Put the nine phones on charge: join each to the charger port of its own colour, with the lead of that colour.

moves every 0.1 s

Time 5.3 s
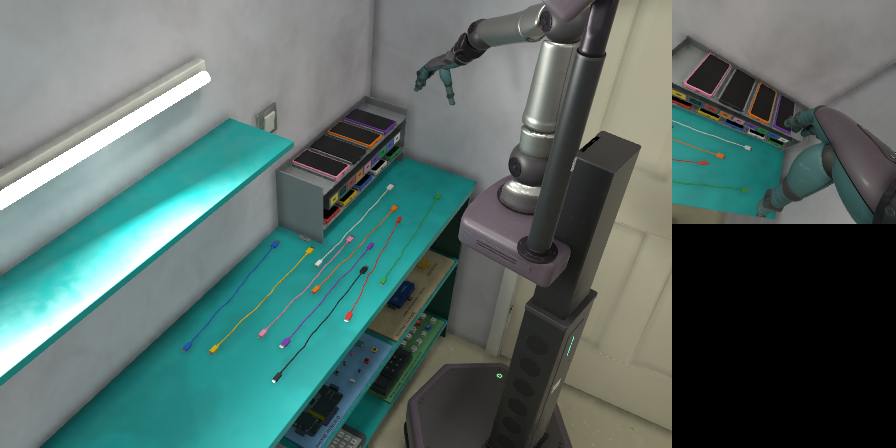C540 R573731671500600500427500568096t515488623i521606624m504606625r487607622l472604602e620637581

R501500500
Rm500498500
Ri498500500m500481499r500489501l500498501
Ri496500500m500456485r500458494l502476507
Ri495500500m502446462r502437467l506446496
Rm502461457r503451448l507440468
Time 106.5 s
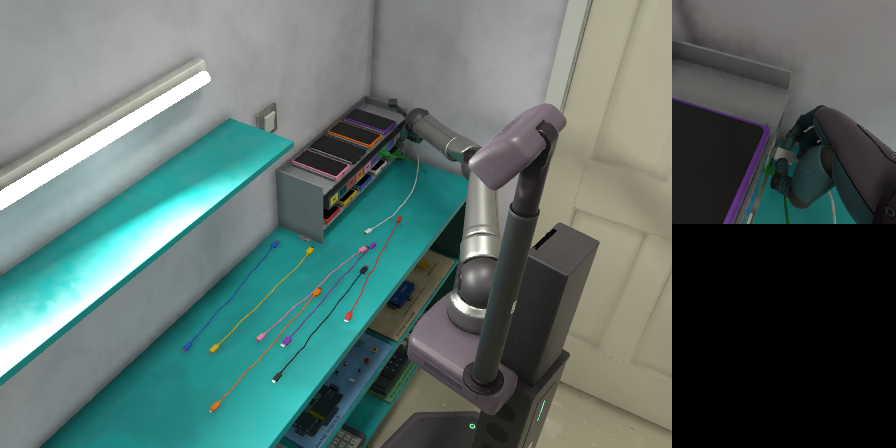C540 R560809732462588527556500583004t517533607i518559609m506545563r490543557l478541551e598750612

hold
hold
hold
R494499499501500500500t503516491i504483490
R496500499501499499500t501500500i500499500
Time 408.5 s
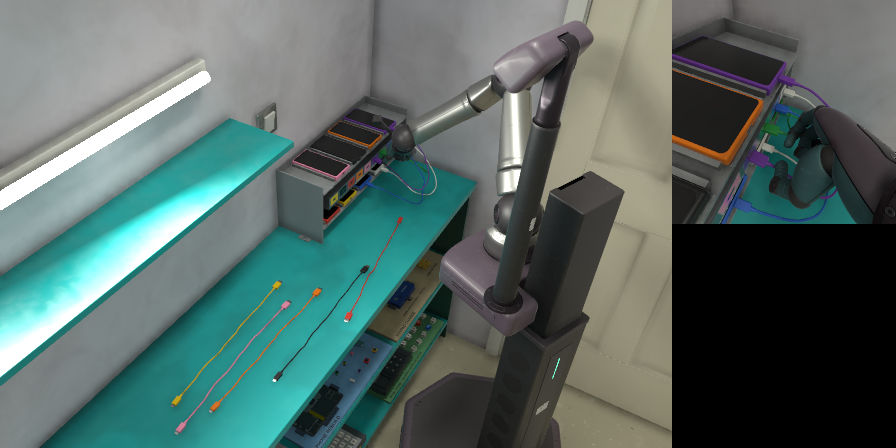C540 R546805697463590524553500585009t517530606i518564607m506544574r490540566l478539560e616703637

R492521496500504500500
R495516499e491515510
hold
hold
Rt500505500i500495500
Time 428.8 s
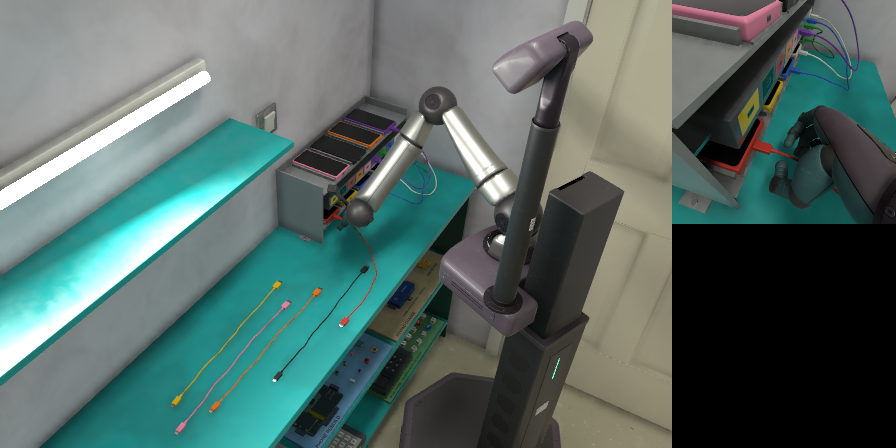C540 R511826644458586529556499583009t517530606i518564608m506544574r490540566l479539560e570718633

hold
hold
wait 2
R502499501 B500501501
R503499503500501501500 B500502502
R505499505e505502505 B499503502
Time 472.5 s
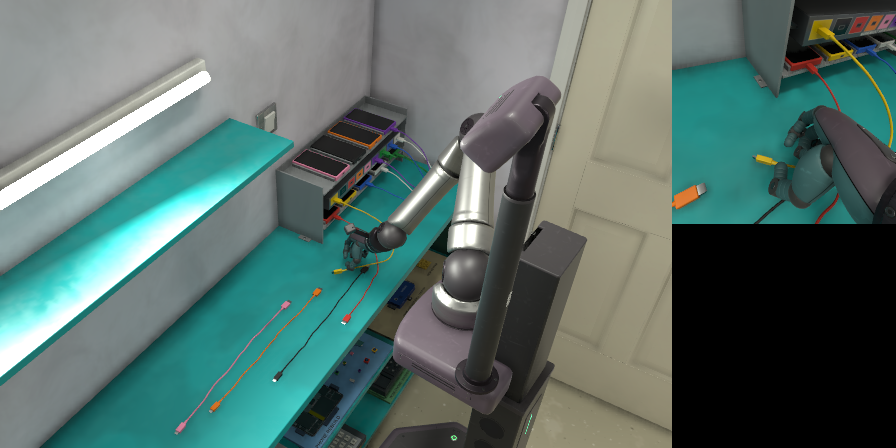C540 R512831605458590491486504599011t517528607i518566608m506543574r490541566l478540559e590713590

hold
R501499499
hold
hold
R492507497500497500500i500499500
R485514494500494500500t500503499i500497499m500500499r500500499l501500499
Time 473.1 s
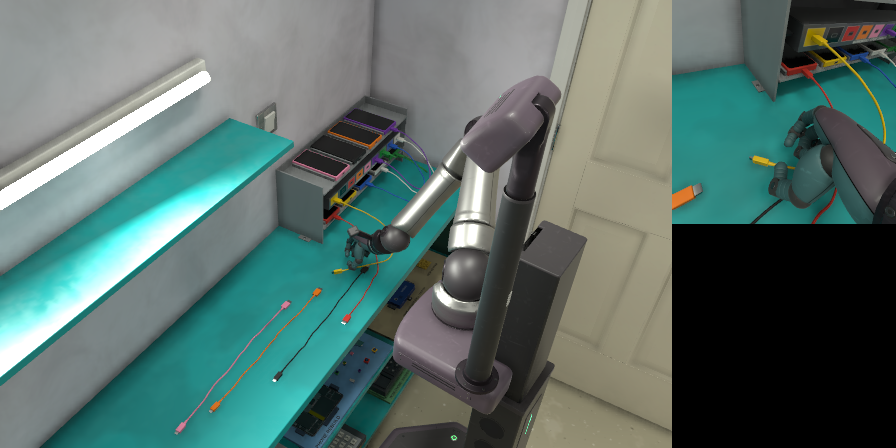C540 R512831605457590494486500599011t517528607i518565608m506543574r490541566l478540559e592714591

R481521493500493500500t500502499i500498499m500501500l501500500
R483522494500493500500t501506498i501495498m500500498r500500498l501500499
R489522496t500501500i500498500m500500501r500499500l500500501
R494519498t501506498i501494498m500500498r500500498l500500499
R498514499t500498501i500502501m500500502r500500501l500500501
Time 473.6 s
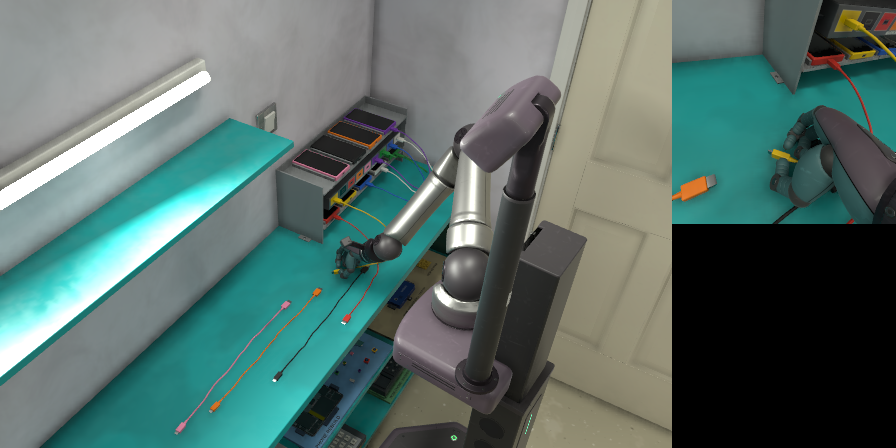C540 R506839603457590490478500598004t518533605i518561606m506543573r490540565l479539559e587724596

hold
R501502499i499504502m500500502
hold
Rt499504501i500496501
hold
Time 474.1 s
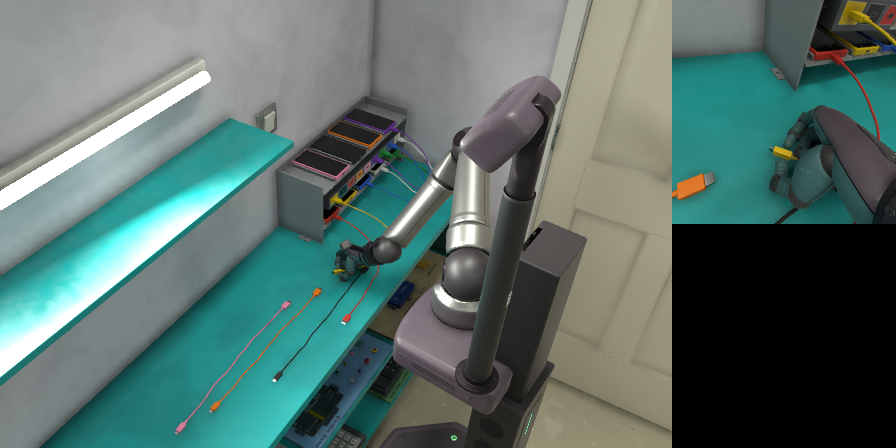C540 R506841603457590490478500597006t518532606i518563608m506543574r490540566l479539560e587726597

Rt500504500i501495500
Ri501495500
Ri501495500
Rt499501500i500495500
R500500499t500501499i500497498
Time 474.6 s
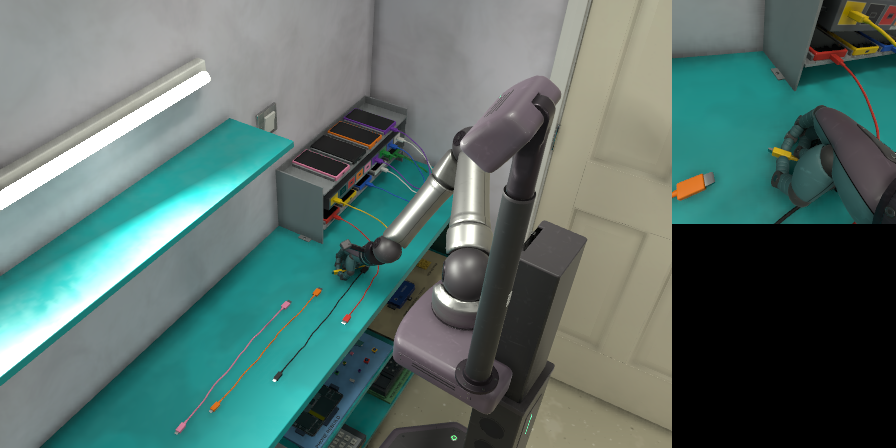C540 R506841603457590490478500598000t518535606i519556609m506543574r490540566l479539560e587725597

Rt500507496i501492495m500500497r500500498l500500498
Rt502512493i503488492r500500497
Rt501510495i502490494m500500497r500500497l501500497
R500499499t500506498i501494497m500500497r500500497
R500495499m500500497r500500497l501501498
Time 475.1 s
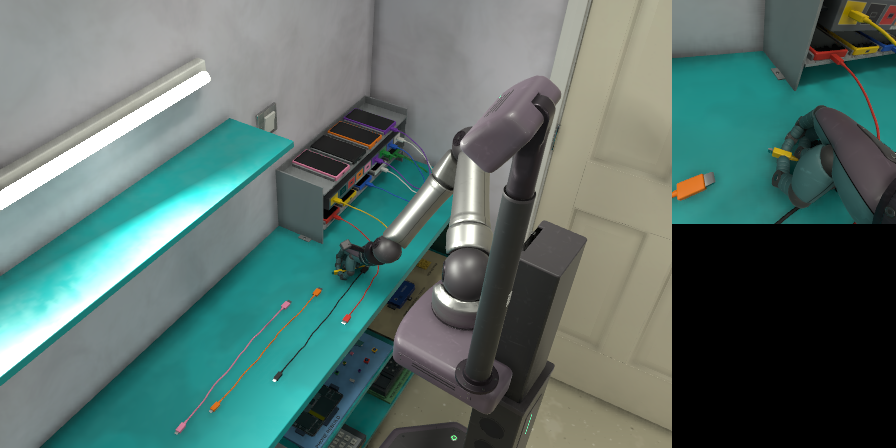C540 R506841603457590490478500598000t518536606i519555608m507543571r490540562l479540556e587726597

R501489499m500500497r500500497l500500498
R502476499t501505497m500500497r500500497l500500498
R504463500
R508453503500503500500m500500497r500501497l500501498e509452474
R513448505500506500500e510446467
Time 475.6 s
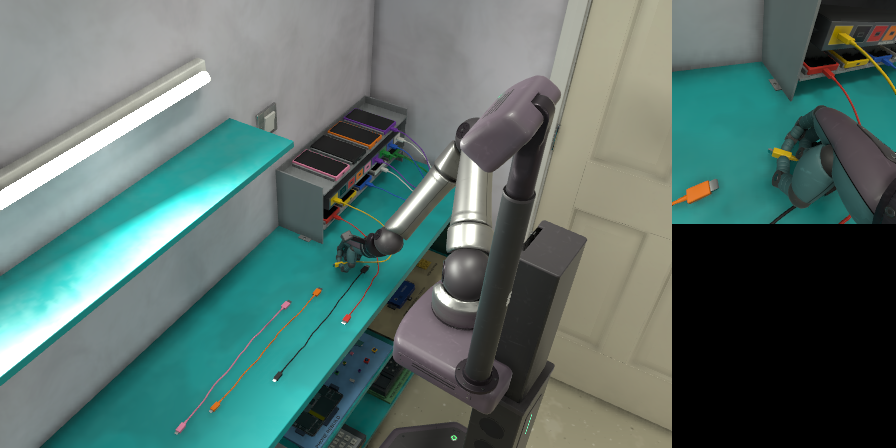C540 R507832604457590491478500598000t518536606i519555608m507544566r490540558l479540553e588715592

R520445509500510500500e510442460
R526443513500514500500m500501498r499501499l500501498
R530444518500517500500
R532447523500519500500
R532454528500521501500m500501499r500502499
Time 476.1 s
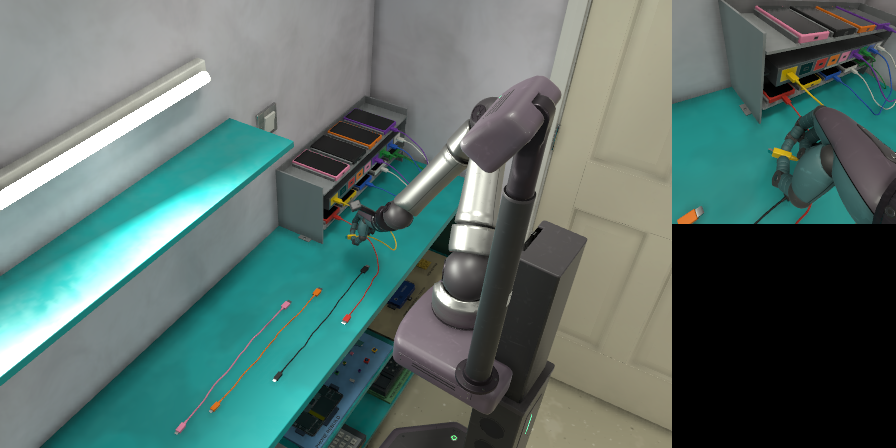C540 R517810610456590499497500600000t518536606i519555608m507545563r490542556l478542551e590691573

R531462533500523500500
R530472539500524500500
R528480544500525500500
R525492547500523500500e487499500
R522504550500520500500
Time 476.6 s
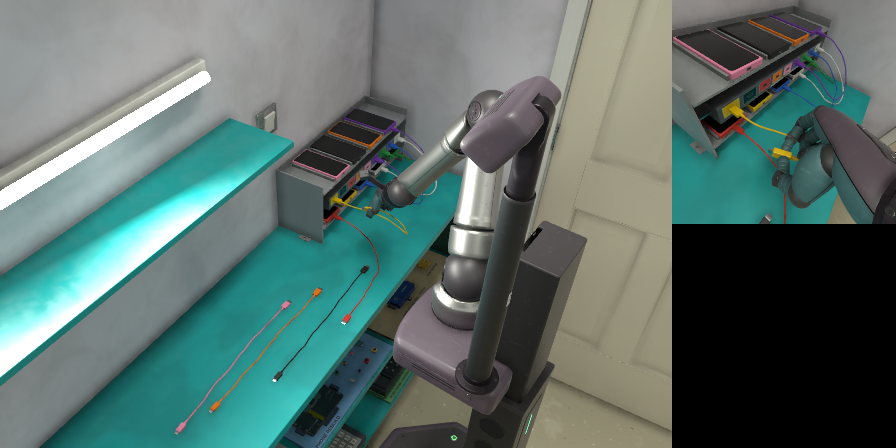C540 R529799625458590513529500596000t518536606i519555608m507545562r490543556l478542551e584681561

R517521550500515500500
R512534549500511500500
R506544544500508500500
R502549538501506499500t501507497i502492496
R499550528t501509496i502491495e499548544
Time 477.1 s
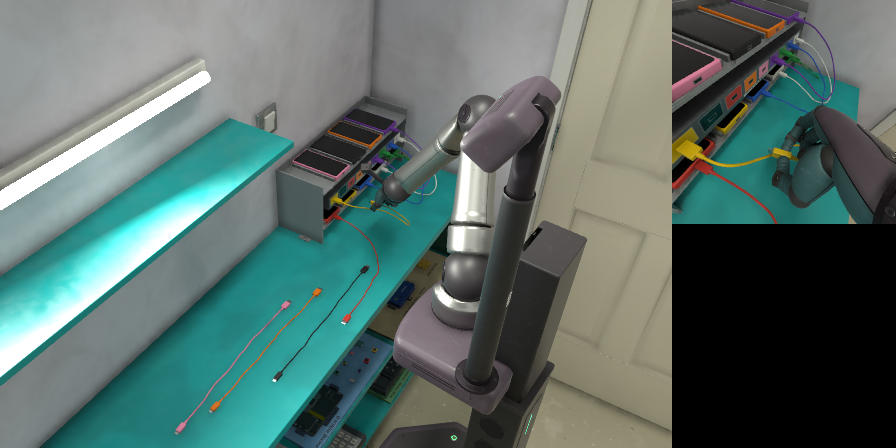C540 R533811645460590519544501590000t518536606i519555608m507545562r490543556l478542551e583694577

R495549520t501510495i502490494e500547539
R494547513t501511494i501489492
R493546509t501510495i500490493
R494541505t501505498i499494496
R496536503
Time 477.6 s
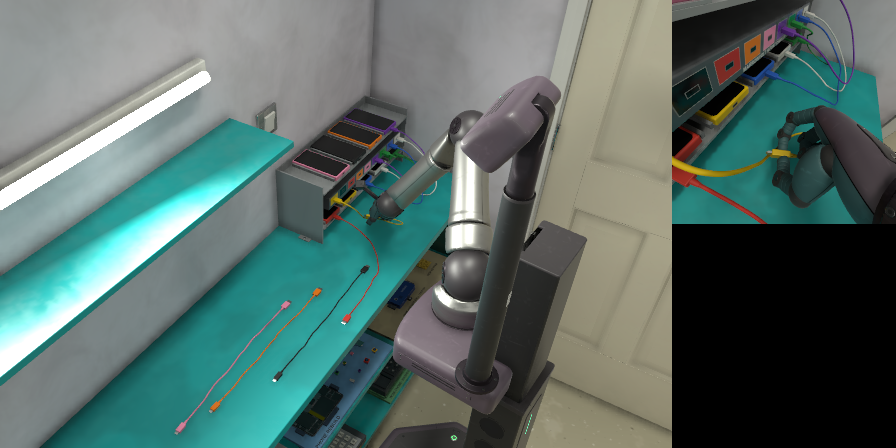C540 R531831651461590520546500589000t517536606i524554608m507545562r490543556l478542551e583712591

R498530501
R500526500
R501518499
hold
hold
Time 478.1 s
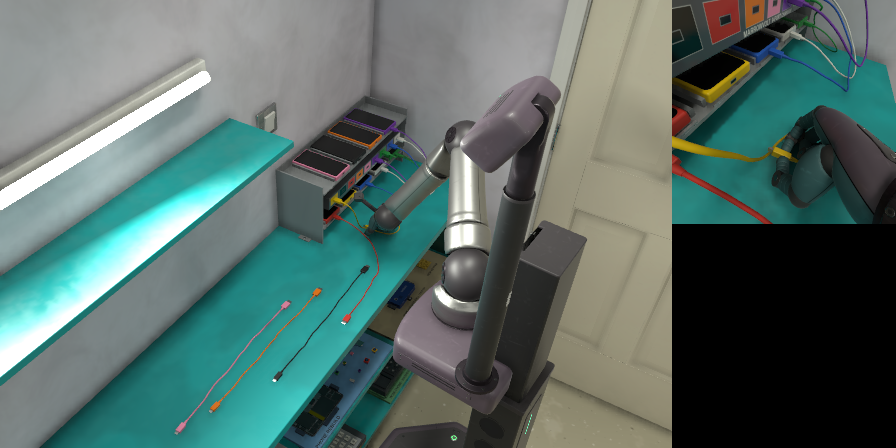C540 R531840652461590520546500589000t518535606i519554608m507545562r490543556l478542551e582721595

R500500499
hold
hold
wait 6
R505496493
R510493488e512494496
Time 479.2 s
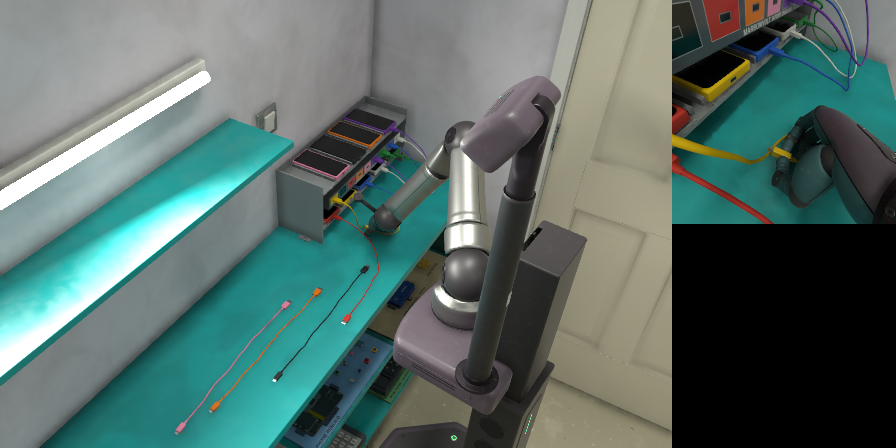C540 R531841652461590520546500589000t518535606i519554608m507545562r490543556l478542551e582721595

R515494482
R517499481
R513503485
R508505491t501505498i501496498
Rt500502499i500498499
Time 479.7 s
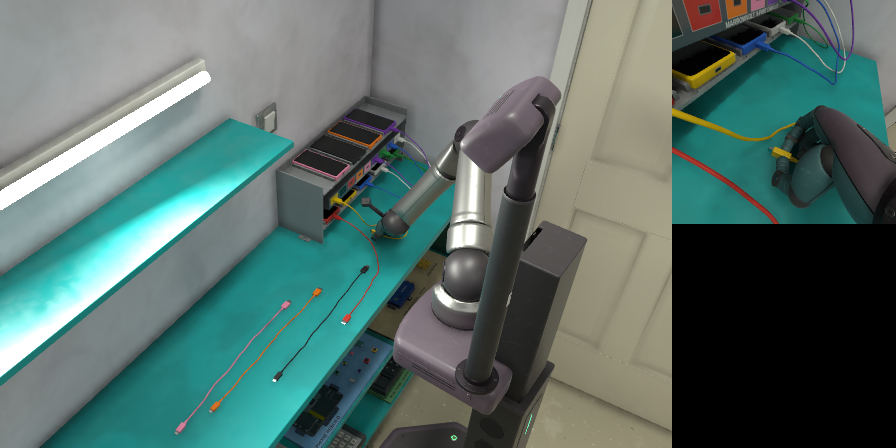C540 R536840646461590520546500589000t518536606i519554608m507545562r490543556l478542551e587720594

R503502500t500499500i500501500
R502499502t500496500i500503500
R502497503t500495500i499505499
R502496502t499488501i498514499m500499505r500498504l500499504
R502496500t500493501i499511500m500498507r500499503l500499503
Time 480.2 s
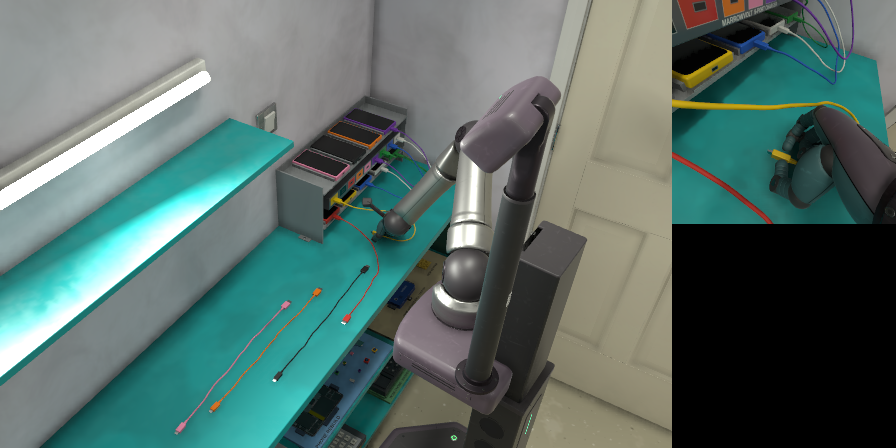C540 R537840646461590520546500589010t517529607i518562607m507545564r490543557l478541552e588720594

R501489499t500497500i499507500m500498507r500498506l501498506
R501482498t500501499i500499500m500500507r500498507l501498506
R506478496t500505498i501495499m500500504r500499505l501499504
R511479492t500503499i500497500m500500503r500500503l500500502
R516482489t500505499i500496499m499500500r500500501
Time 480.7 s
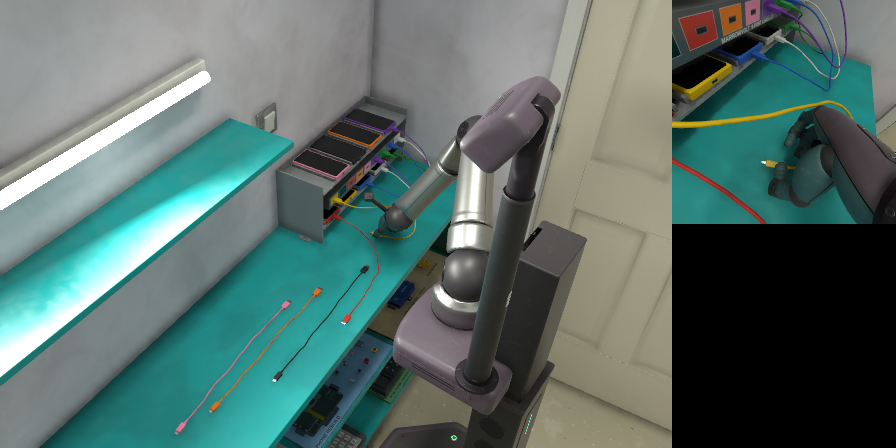C540 R538835646461590520546500589011t517528606i518565607m507543573r490540565l479539559e589714591

R517484489t500500501i500501501m500500501r500500501l500500501
R513489492t500502499i501496498m500500499r500500499l500500499
R508494495t500498501i500502501m500500501r500500501l501500500
hold
Rr500500501l500500501
